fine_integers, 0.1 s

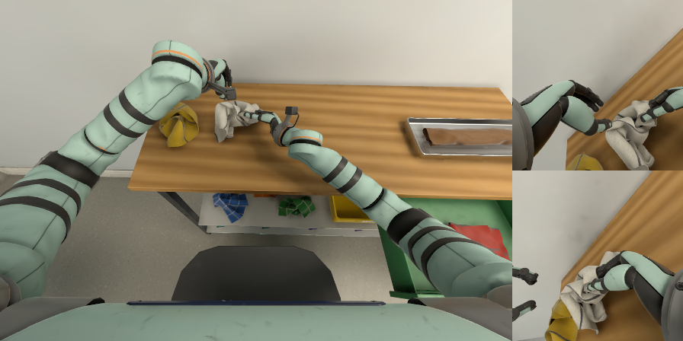R 543 23 919, 30 95 0, 83 -26 -50, 0, tips 13 35 106, 19 43 106, 4 43 106. L 547 77 1002, 23 -14 -96, -96 12 -25, 27, tips 13 -20 104, 18 -60 106, 4 -59 105. Base. Head 0 55. Camera 125 0 1355, 47 0 -88, 0 -100 0
54307,2250,91935,-15623,-6074,-10479,0,1258,3524,10570,1855,4256,10563,411,4275,10645,54658,7716,100198,-19854,22901,-3993,2660,1283,-2026,10421,1778,-6010,10552,371,-5881,10503,0,0,0,7,9586

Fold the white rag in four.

54302,2164,92266,-15626,-6244,-10464,0,1546,6007,9573,1583,2665,9805,411,3336,10135,54577,7828,100235,-19852,22899,-3991,2697,1276,-2012,10417,1778,-5910,10552,371,-5981,10503,-3,25,0,-9,9591
